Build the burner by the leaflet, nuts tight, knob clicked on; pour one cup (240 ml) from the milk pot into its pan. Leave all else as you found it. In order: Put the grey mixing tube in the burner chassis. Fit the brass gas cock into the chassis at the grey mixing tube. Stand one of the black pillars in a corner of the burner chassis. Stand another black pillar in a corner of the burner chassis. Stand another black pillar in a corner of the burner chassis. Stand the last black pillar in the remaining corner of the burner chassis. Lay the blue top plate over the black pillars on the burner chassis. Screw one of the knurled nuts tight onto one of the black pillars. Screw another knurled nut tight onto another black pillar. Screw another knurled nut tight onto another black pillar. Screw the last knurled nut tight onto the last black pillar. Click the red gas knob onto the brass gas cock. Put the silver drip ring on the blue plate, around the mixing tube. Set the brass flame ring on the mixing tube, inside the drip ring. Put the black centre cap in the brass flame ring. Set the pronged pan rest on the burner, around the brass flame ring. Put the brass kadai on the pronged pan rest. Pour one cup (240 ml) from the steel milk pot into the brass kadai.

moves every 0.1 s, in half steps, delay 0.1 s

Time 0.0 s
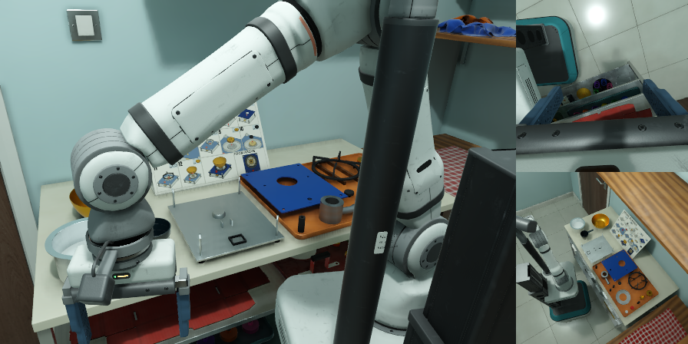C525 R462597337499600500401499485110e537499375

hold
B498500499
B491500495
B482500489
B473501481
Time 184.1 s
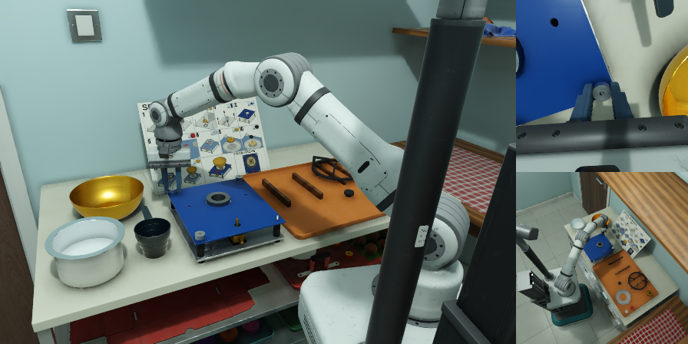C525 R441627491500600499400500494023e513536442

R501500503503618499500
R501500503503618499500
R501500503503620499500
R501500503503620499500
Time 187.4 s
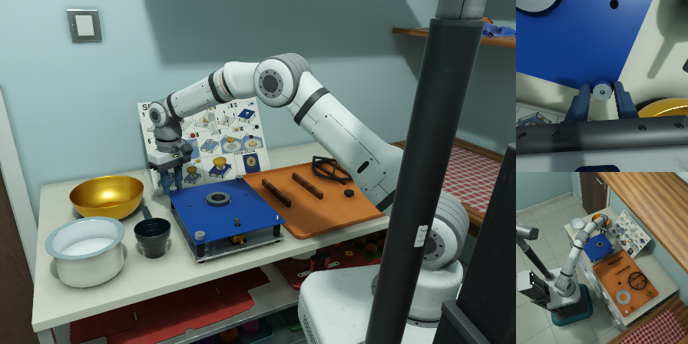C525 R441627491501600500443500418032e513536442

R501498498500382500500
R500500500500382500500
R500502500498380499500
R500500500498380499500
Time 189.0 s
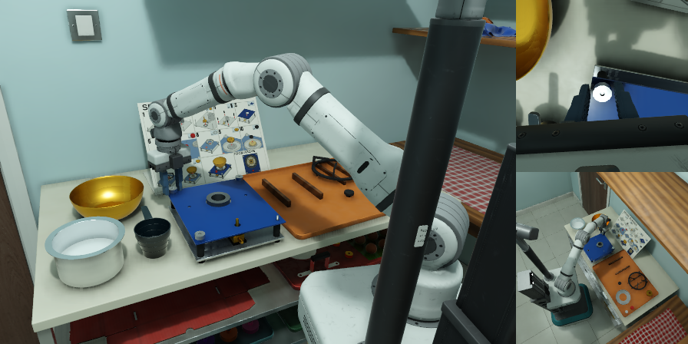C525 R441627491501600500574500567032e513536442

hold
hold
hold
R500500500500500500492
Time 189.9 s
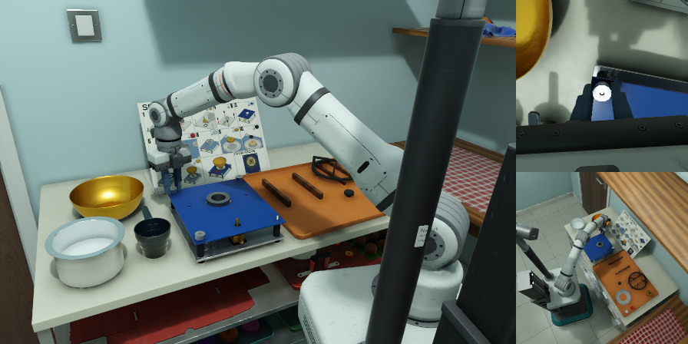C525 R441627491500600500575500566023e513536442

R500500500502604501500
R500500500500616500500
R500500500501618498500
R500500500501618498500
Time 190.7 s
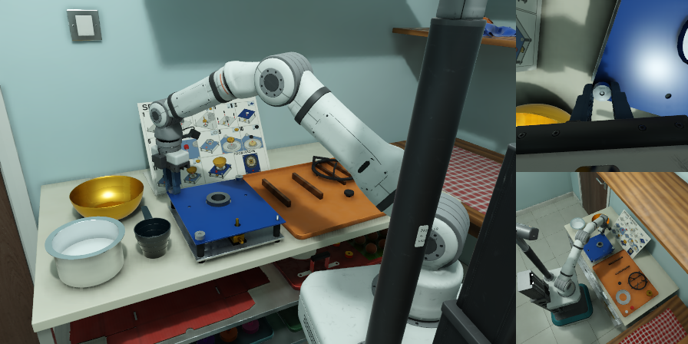C525 R441627491500600500569500428023e513536442

R497500501500618500500
R497500501500618500500
R497500501500620500500
R497500501503620499500
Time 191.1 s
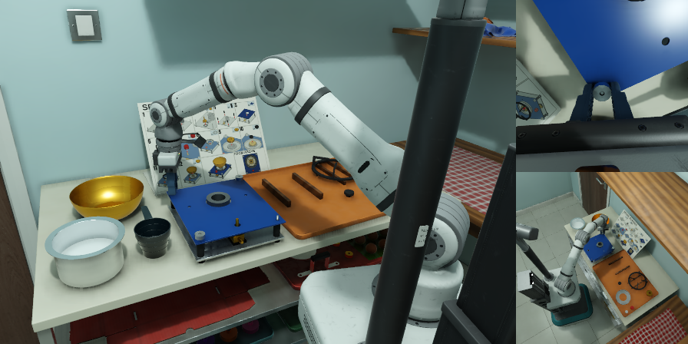C525 R441627491500600500494500400023e513536442

R499500504503620499500
R499500504502618501500
R499500504502618501500
R499500504503618499500
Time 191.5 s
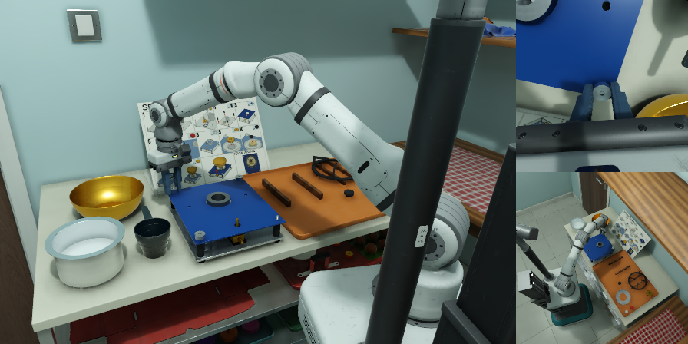C525 R441627491500600500422500437023e513536442

R499500504503620499500
R499500504503620499500
R501500504503618499500
R501500503503618499500
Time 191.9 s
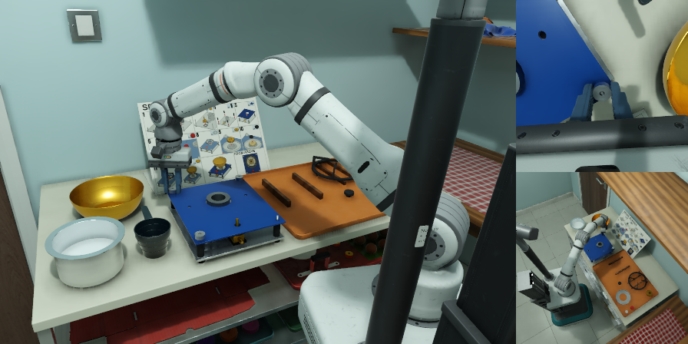C525 R441627491500600499401500515023e513536442

R501500503503618499500
R501500503503620499500
R501500503503620499500
R501500503501620498500
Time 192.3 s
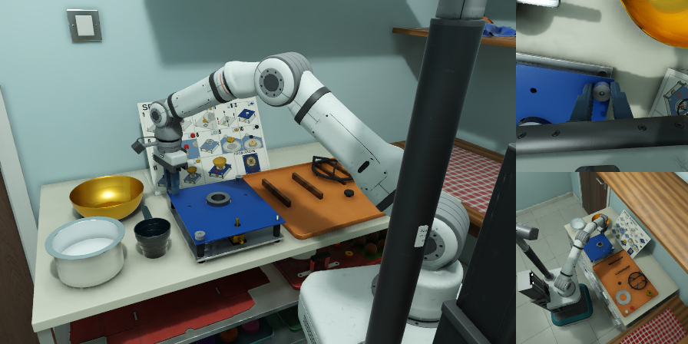C525 R441627491500600500444500583023e513536442

R501500503501618498500
R502500501501618498500
R502500501501594498500
R502498501501550498500
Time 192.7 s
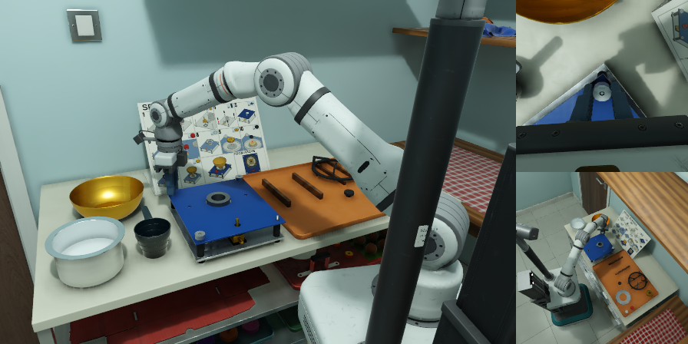C525 R441627491500600500522500598023e513536442

hold
hold
hold
R502498501500500500510
R502498501500500500509
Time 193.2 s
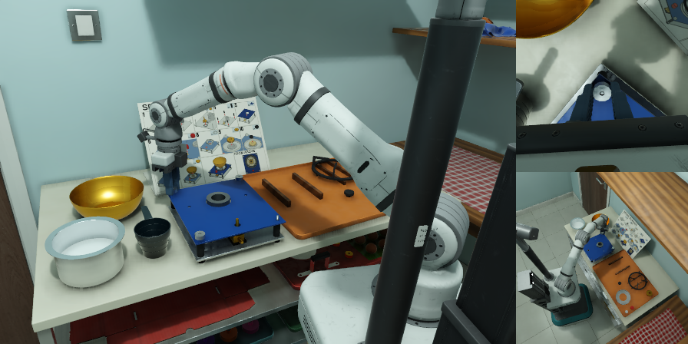C525 R441627491500600500534500594023e513536442

hold
R500500500
R498500499500476500500
R500500500500432500500
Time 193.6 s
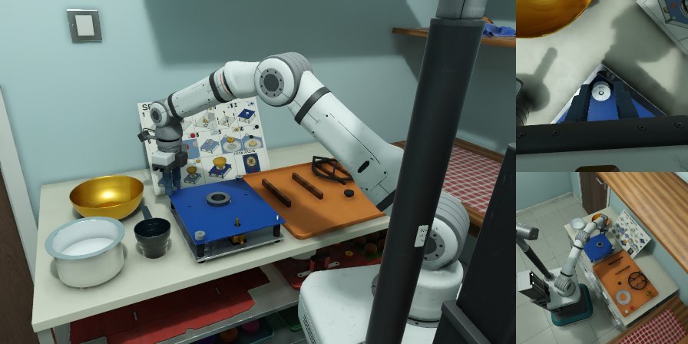C525 R441627491500600500534500594032e513536442

R500500500500396500500
R500500500500384500500
R500500500500382500500
R500498500498382499500
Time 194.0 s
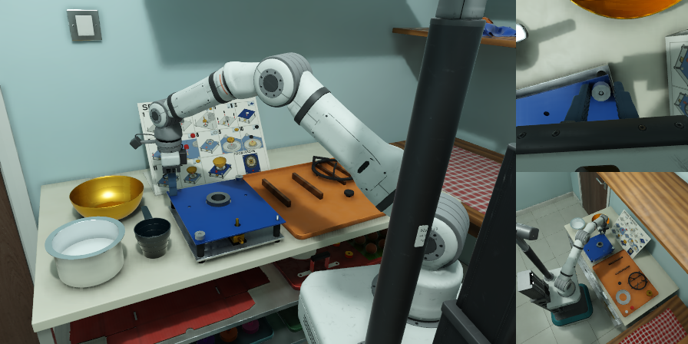C525 R441627491500600500465500594032e513536442

R500498500497382501500
R500500500497382501500
R502500501499382502500
R500500500500380500500
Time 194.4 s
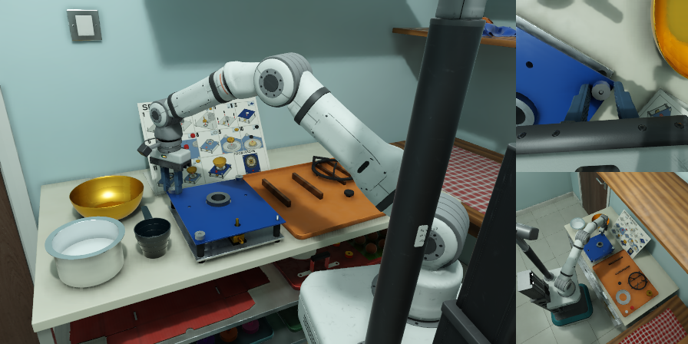C525 R441627491500600500408500538032e513536442

R500500500500380500500
R500500500500382500500
R500498500498382499500
R500498500498382499500
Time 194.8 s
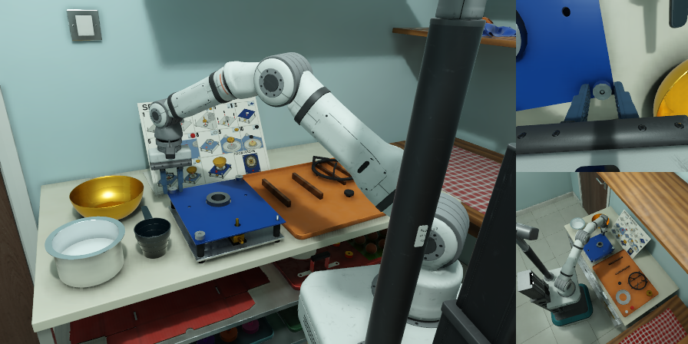C525 R441627491500600500409500458032e513536442

R498500499498382499500
R501500498499382502500
R501500498499406502500
R500500500500450500500
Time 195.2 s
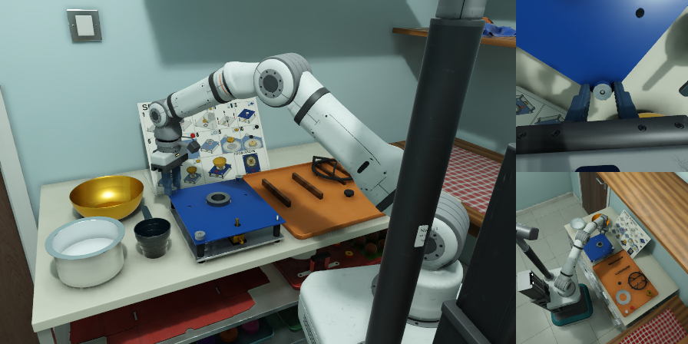C525 R441627491500600500469500405032e513536442

hold
hold
R500498500500500500492
hold
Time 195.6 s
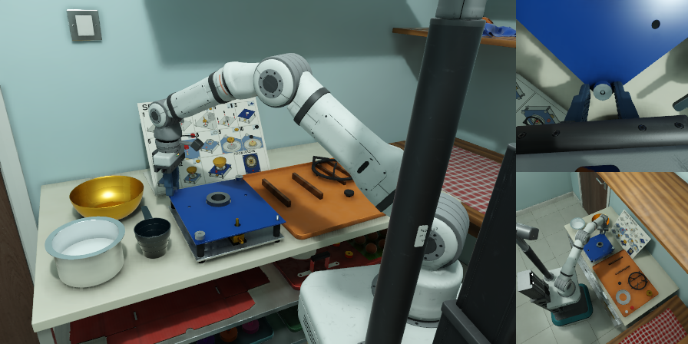C525 R441627491500600500481500402032e513536442

hold
R502500501500500500492
hold
R502500501500502500492
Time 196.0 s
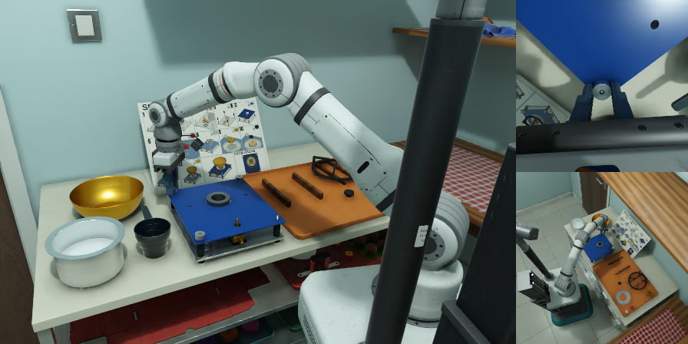C525 R441627491500600500481500402024e513536442

R502500501500526500500
R501500503500568500500
R502500501502604501500
R502500501502616501500
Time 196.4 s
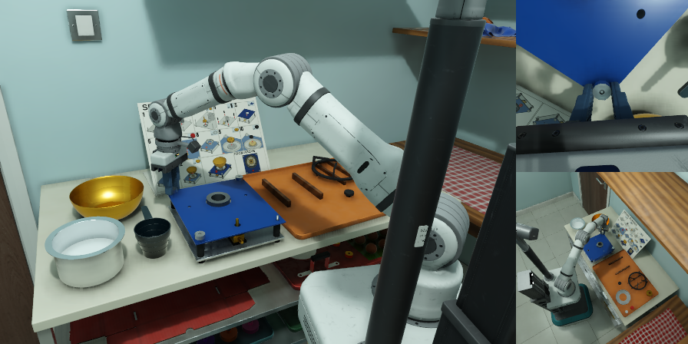C525 R441627491500600500453500412023e513536442

R502500501501618498500
R502500501501618498500
R502500501501620498500
R500500500503618499500
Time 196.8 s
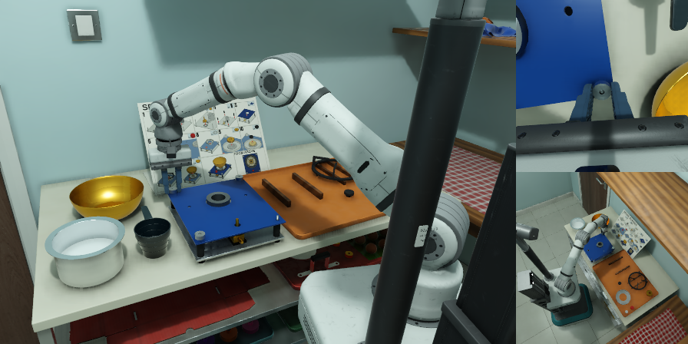C525 R441627491500600499403500474023e513536442

R500500500503618499500
R500500500503618499500
R500500500501620498500
R498500499500620500500
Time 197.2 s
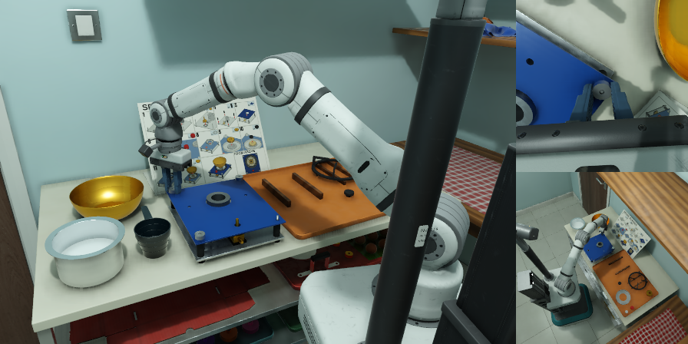C525 R441627491500600500415500553023e513536442

R498500499500620500500
R498498499502622501500
R500498500502622501500
R499498502502620501500
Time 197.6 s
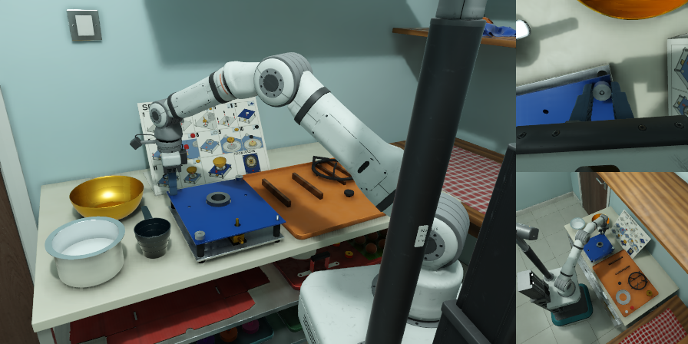C525 R441627491500600500481500598024e513536442

R500500500500596500500
R499500502500552500500
hold
hold
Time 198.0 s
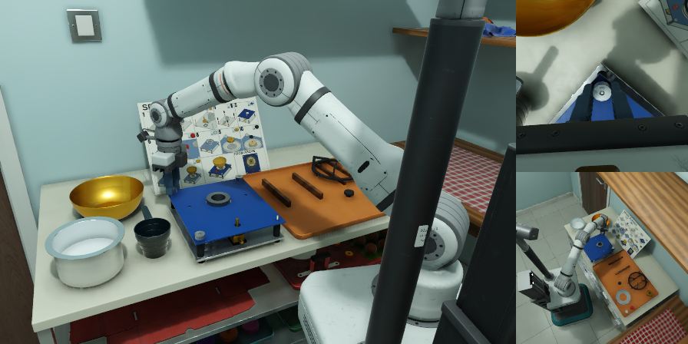C525 R441627491500600500533500594023e513536442

hold
R500500500500502500511
hold
hold
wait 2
